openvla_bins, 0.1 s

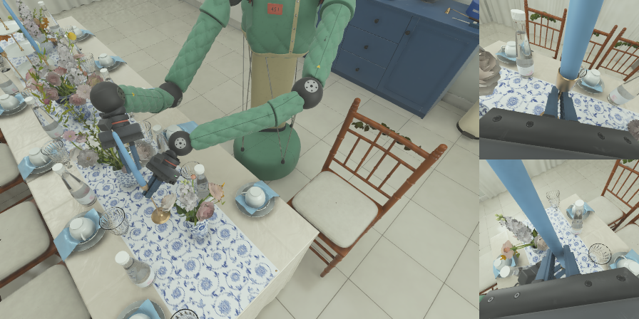R -312 23 764, 27 95 18, -92 31 -25, 18. L -317 118 894, -55 84 -4, -78 -49 39, 6. Camera 954, -1 -61 -79

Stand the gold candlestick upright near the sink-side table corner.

127 127 132 121 130 126 0 128 128 128 128 128 128 0
